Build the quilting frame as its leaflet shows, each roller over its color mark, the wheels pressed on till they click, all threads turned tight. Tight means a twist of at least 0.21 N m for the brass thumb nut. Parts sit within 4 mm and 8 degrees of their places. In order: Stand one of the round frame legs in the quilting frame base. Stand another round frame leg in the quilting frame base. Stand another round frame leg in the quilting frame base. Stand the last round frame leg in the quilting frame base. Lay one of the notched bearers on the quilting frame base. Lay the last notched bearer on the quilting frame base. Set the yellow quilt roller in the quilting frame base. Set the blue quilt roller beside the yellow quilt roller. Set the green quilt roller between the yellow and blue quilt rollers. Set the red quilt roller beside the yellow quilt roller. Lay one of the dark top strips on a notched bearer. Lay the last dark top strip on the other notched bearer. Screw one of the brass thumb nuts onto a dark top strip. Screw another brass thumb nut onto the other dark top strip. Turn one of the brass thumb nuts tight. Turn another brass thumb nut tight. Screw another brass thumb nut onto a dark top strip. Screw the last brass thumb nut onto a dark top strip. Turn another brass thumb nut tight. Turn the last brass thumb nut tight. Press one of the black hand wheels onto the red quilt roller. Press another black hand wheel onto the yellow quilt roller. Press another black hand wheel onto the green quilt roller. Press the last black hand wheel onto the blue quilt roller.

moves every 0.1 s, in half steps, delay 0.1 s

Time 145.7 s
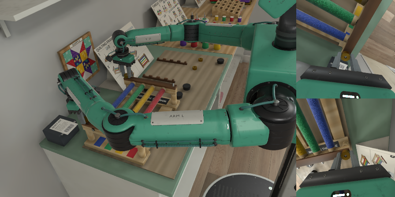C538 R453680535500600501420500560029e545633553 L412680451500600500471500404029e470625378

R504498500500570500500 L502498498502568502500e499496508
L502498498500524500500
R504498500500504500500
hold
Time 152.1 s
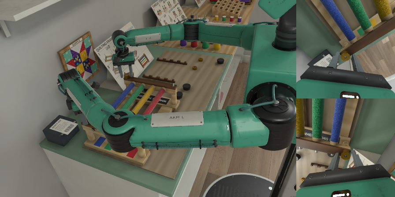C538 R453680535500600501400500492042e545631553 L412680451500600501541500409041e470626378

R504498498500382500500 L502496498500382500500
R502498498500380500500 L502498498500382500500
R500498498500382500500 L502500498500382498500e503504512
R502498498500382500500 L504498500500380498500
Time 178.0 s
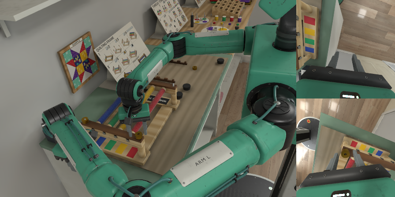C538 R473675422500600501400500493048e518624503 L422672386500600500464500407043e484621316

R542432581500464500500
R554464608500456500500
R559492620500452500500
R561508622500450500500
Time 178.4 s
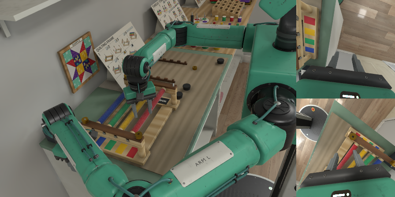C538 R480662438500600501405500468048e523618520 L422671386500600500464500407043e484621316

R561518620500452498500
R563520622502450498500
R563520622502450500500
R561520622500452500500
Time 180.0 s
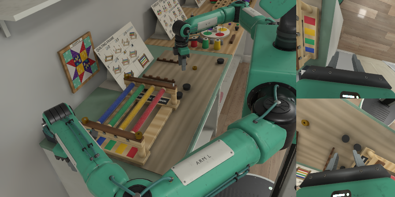C538 R531678544500600501523501403048e615625584 L422672386500600500464500407043e484622316

R559518618502450500500
R559520616502452500500
R559528616502452500500
R559538612502450500500
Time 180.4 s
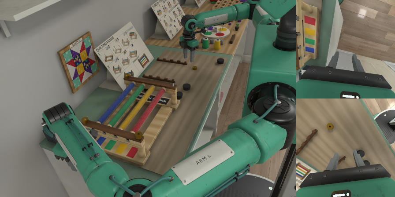C538 R543682570500600501556501417048e635623582 L422671386500600500464500407043e484622316

R549556595502450500500
R538570573502452500500
R523564540502460498500
R509546513502468500500
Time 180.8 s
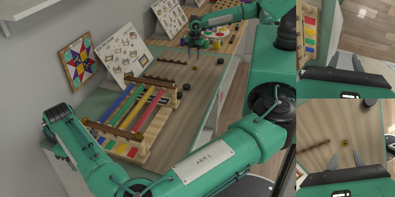C538 R553695591500600501582501443048e645623580 L422671386500600500464500407043e484622316

R502522500502482500500
R502504498
R502498498500500500500
hold
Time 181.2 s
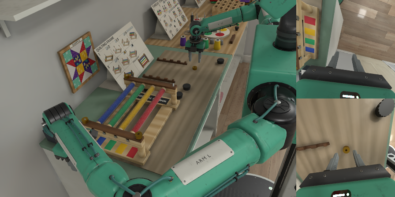C538 R554701593500600502590500456048e644623580 L422671386500600500464500407043e484622316

R500500498 L502498498500496500504
R500510494 L504498500500474500500
R501526492 L508498503500444500500
R501540492 L517498509500416500500
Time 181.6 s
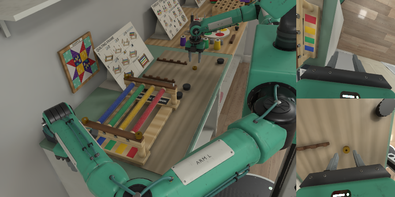C538 R554702593500600501590501456048e644624580 L423671386500600500472500404047e484622316

R500544496e482504505 L523498514500398500500e496498504
R502540498 L532498520500392500500e498494502
R502528498500500500460e486506503 L540498525500390500500
R502514498500500500460e490502503 L548498528500388500500
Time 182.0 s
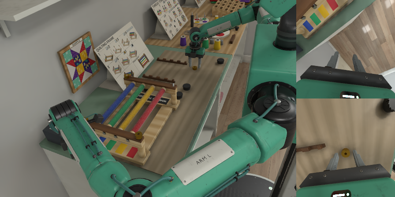C538 R554711592500600501590500456048e641625581 L427671390500600500542500409047e484621316

R502498498500500500461 L550496530500388500500
R502484498 L553498532500390498500
R497464492500496502500 L555496536500388498500
R486440471500478502500 L555496534500388500500
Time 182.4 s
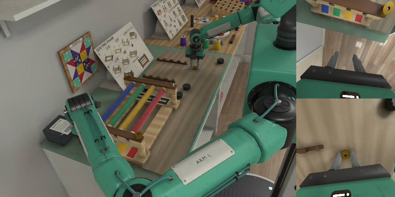C538 R554712592501600501590500456029e641625581 L437671397500600500596500470047e484622316

R474424444500458500500 L555496532500390500500
R462424419500438498500 L555498532502390500500
R450432403500422498500 L553500534502388500500e491498515
R448444396500418498500e445502514 L553498534502388498500
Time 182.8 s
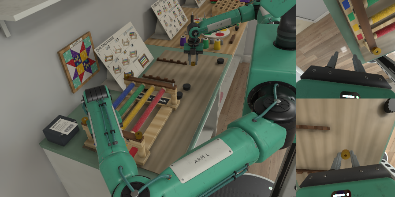C538 R549698581500600501599500484029e640623581 L449670405499600500586501552047e482623318

R446450392500416500500e433500513 L555496534500386498500
R445452390500416500500 L555496532500388500500
R447456390500418498500 L553498532500390500500
R447454390500418498500 L546498531502388500500
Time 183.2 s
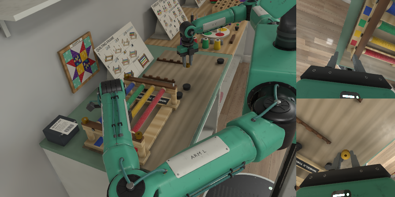C538 R538687558500600501589499546029e627624583 L461670413500600500518501598047e480622323

R447454390498416500500 L542498525502388500500
R447454390498418500500 L536498519500390500500
R447454390500418500500 L527498516500392498500e492498521
R447456390500416500500 L519498511502408500500e495498514
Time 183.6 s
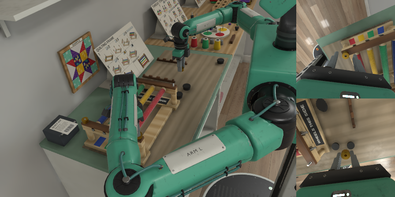C538 R526677534500600501544499590029e605625583 L469670419499600500439500579047e478623327

R447460390500416500500 L512498503502428500500e498500506
R450470394500418500500 L506498500500460500500
R454482403500420500500 L502498500500486500500
R469504436498432500500
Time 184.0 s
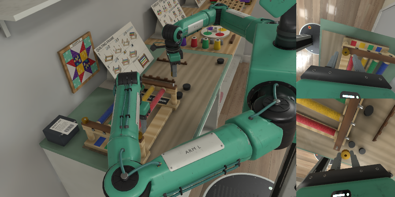C538 R515669511500600502482498598029e579623577 L472670421500600500407500537047e477623329

R486518469498448500500
R499514490500470500500 L504498500
hold
hold
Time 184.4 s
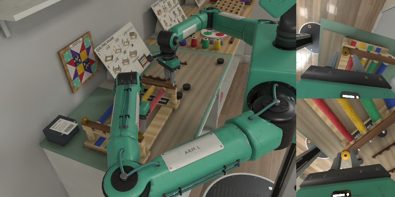C538 R510671501500600501445499583029e569625572 L472670421500600500407500536047e477623329

hold
hold
hold
R502500502
hold
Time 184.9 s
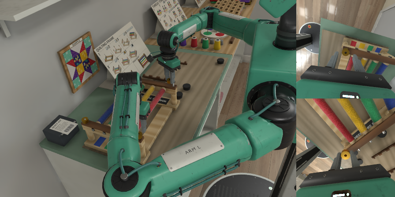C538 R510671502500600502445499583029e569625572 L472670421500600500407500536047e477623329

hold
hold
R515504509 L502518502
R526512520 L502538504
R523520518 L502544504
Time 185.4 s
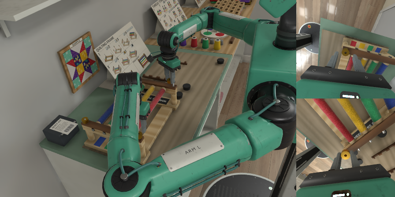C538 R511672503500600502445499583029e570625573 L472672421500600500407500537047e477623329

R513526509 L502538504500500500460
R504526502e504508502 L502522500500500500460
R502522498e500506500 L502506498500500500461
Re500506500
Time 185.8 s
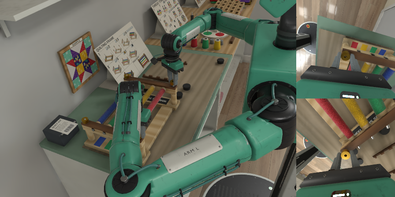C538 R514678505500600501445499583029e574627575 L472679422500600500407500537029e477627329

R502502500
hold
hold
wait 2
R500500500500548500500 L502500498500548500500
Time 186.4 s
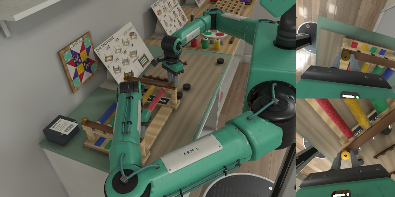C538 R514679505500600501445499583029e575628575 L472679422500600500407500537028e477627329

R500500500500598502500 L502500498500596500500e498496502
R500500500500614502500e500504500 L502500498500614500500
R500500500500616500500 L500500498500616500500
R502500500500618500500 L500500500502616500500
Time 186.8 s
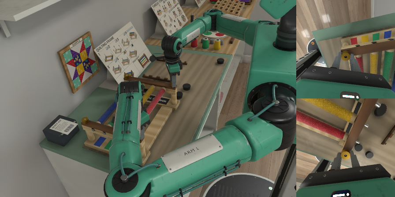C538 R514679505500600501498499600029e575629575 L472679422500600500441500581028e477626329

R500500500500618502500 L500500500502614500500
R500500500500616500500e500500502 L500500500500614500500
R502500500500616500500 L500500500500616502500e498492502
R502500500500614502500 L500500500502614502500
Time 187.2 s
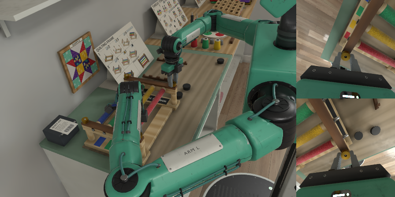C538 R514679505500600501577499564029e575629574 L472679422500600500525500597028e477626329

R502500500500616502500 L500500500500616500500
R502500500500616500500 L500500500500616500500
R502500500500618500500 L502500500502616500500e500496500
R502500500500618502500 L502500502502616500500
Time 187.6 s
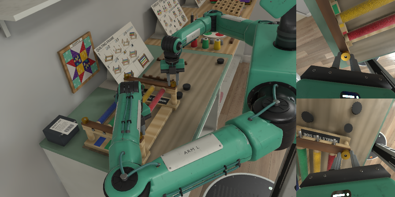C538 R514679505500600501599500483029e575631574 L472680422500600500590500544028e477625329

R502500500500616502500 L502500502500616500500
R502500500500616500500 L502500502500616500500e498500504
R502500500500616500500 L502500502502616500500
R502500500500616502500 L502500502502616500500e500498500
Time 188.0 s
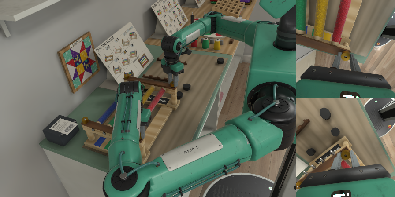C538 R514679505500600501550501413029e575633574 L472680422500600500591500460028e477624329

R502500500500616502500 L502500502500616500500
R502500500500618500500 L502500502500616500500
R502500500500616500500e496504498 L504500500500614500500e500496502
R502500500500616500500 L504500500500616500500
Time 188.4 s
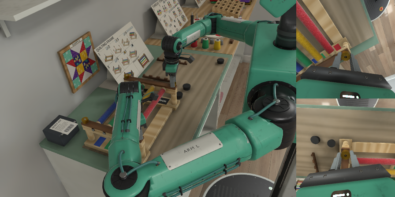C538 R514679505500600501465501406029e575634574 L472680422500600500527500404028e477624329

R502500500500616500500 L504500500500616500500
R502500500500616500500 L504500500500616500500e498496504
R502500500500616500500 L504502500500616500500
R502500500500616500500e500502500 L504502500500616500500
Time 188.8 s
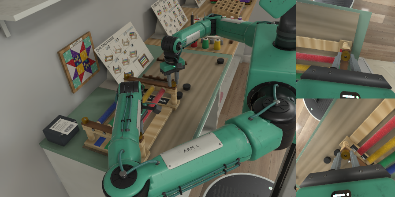C538 R514679505500600501406501467029e575636574 L472680422500600500444500417028e477623329

R502500500500608500500 L502502500500606500500
R502500500500568500500 L502500498500568500500
R502500500500524500500
hold
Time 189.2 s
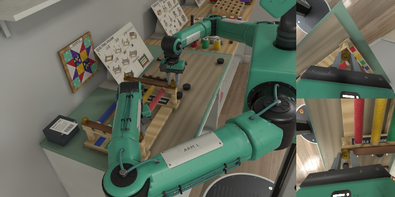C538 R514679505500600501407500538029e575637574 L472680422500600500403500475028e477623329

hold
R502500500500452500513 L502500498500450500513
R502500500500402500500 L502500498500400500500e500504500
R502500500500382500500 L502500500500382500500
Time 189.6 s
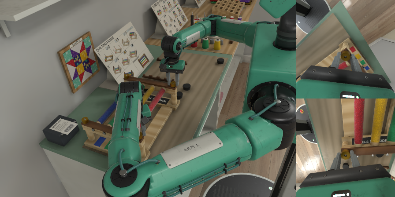C538 R514679505500600501403500526041e575637574 L472680422500600500407500463041e477623329

R502498500500380502500 L502498500500380500500e498498504
R502498500500382502500 L502498500500382500500
R502498500500382500500 L502496500500382500500
R502498500500382500500 L502498500500382500500
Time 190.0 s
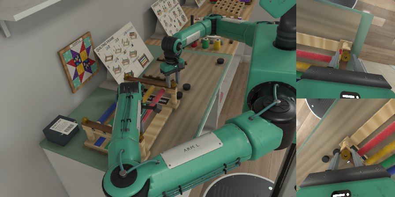C538 R514680505500600501419500441042e575635574 L472680422500600500471500404041e477623329

R502498498500382500500e496488500 L502500498500380500500e500502502
R502498498500382500500 L502498498500382500500
R500498500500382500500 L502498500500382500500
R502500500500382500500 L502498500500382500500
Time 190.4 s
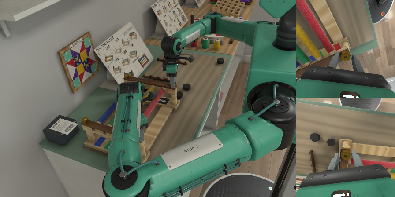C538 R514680505500600501495501400042e575633574 L472680422500600500556500417041e477624329

R502500500500382500500 L502498500500382500500e498498506
R502498500500380500500 L502498500500380500500
R502498500500382500500 L502498500500382500500
R502500498500384500500e498492500 L502500500500382500500
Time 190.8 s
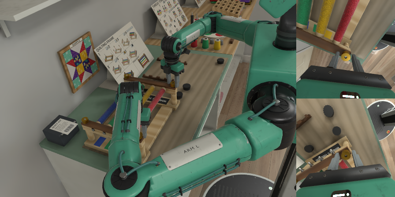C538 R514680505500600501575501434042e575632574 L472680422500600500600500493041e477624329

R502498498500382500500 L502498500500382500500
R502498500500380500500 L504498498500382498500
R502498500500382500500 L504500498500382498500e500504500
R502498500500384500500 L502498500500382500500
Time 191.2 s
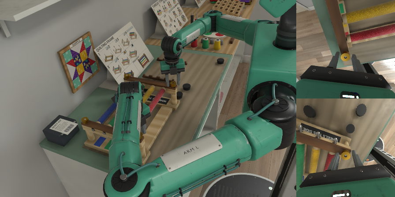C538 R514680505500600501598500518042e575631574 L472680422500600500568500573041e477626329

R502498500500382500500 L500498500500382500500
R502500500500382500500 L502500500500382500500e498500504
R502500498500382500500e496494498 L502498500500382500500
R502498498500382500500 L502496500500382500500
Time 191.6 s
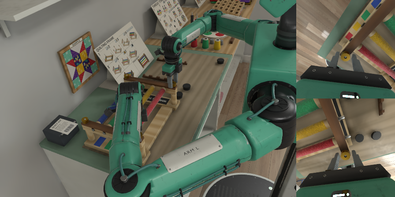C538 R514680505500600501549499587042e575630575 L472680422500600500485500599041e477626329

R502496500502398500460 L502498498500398500460
R502498500502482500460 L502500498500482500500
R502498498500570500462 L502498500500570500500
R502500500500610500500e498500500 L502498500500610502500
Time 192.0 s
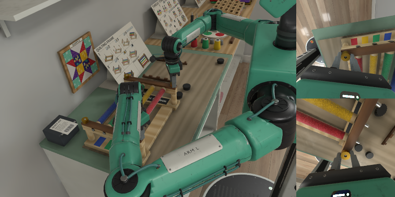C538 R514680505500600501493499600029e575629575 L472680422500600500434500575028e477627329

R502500500500618500500 L502498500500618502500e498496504
R502500500500618500500 L502498500500618500500
R502500500500618502500 L502498500500618500500
R502500500500618502500 L502498500500618500500e498494504
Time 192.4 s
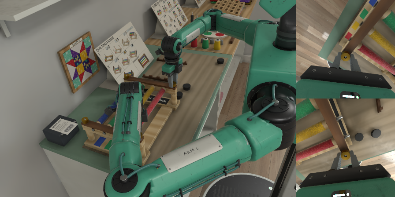C538 R514680505500600501571499571029e575629575 L472680422500600500513500599028e477626329

R502500500500620500500 L502498500500620500500
R502500500500618502500 L502498500500618500500
R502500500500618502500 L502498500500618500500e498494504
R502500500500620502500 L502498500500618500500
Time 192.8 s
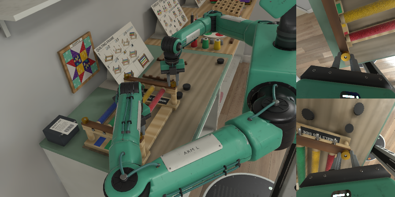C538 R514680505500600502599500489029e575631574 L472680422500600500586500552028e477626329

R502500500500620502500e500502500 L502498500500618500500
R502500500500618502500 L502498500500620500500
R502500500500618502500 L502498500500620500500
R502500500500620502500 L502498500500620500500e498492504
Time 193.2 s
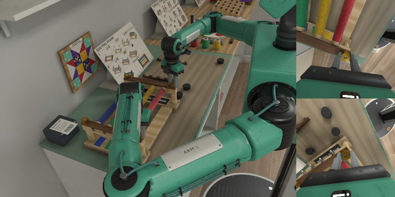C538 R514680505501600501553500415029e575632574 L472680422500600500594500465028e477625329

R502500500500618502500 L502498500500618500500
R502500500502618502500 L502498500500618500500
R502500500502618500500 L502498500500618500500
R502500500500620500500e498506498 L502498500500618500500e500496502
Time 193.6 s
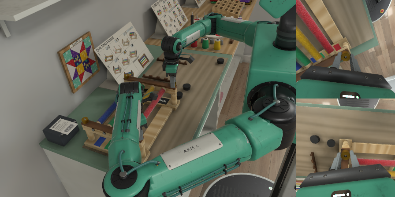C538 R514680505500600501467501405029e575634574 L472680422500600500531500405028e477624329

R502500500500618500500 L502498500500618500500
R502500500502620500500 L502498500500620500500
R502500500500618500500 L502498500500618500500e498496504
R502500500500618500500 L502498500500618500500
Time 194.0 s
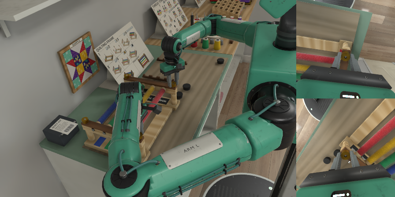C538 R514680505500600501405500467029e575636574 L472680422500600500445500416028e477624329

R502500500500610500500e498502498 L502498500500612500500
R502500500500568500500 L502498500500568500500
R502500500500526500500 L502498500500524500500
hold
